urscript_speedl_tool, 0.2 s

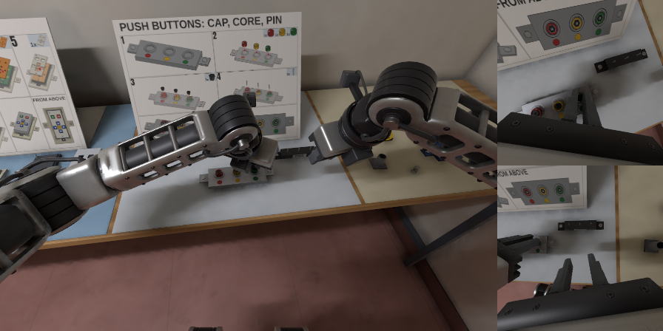R 150 347 317, -14 91 39, 94 0 34, 30. L 13 405 350, 16 90 40, 92 0 -38, 10. Base. Head 0 50. Camera 445, 0 77 64, 100 0 0

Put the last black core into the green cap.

speedl(in_tool([0.000, 0.000, 0.000, 0.00, 0.00, 0.00]), a=5) # right
rq_move(186) # right
speedl(in_tool([-0.010, 0.001, 0.014, 0.00, 0.00, 0.00]), a=5) # left
rq_move(238) # left
set_base([0.000, 0.000, 0.00])
set_head([0.00, 0.00])
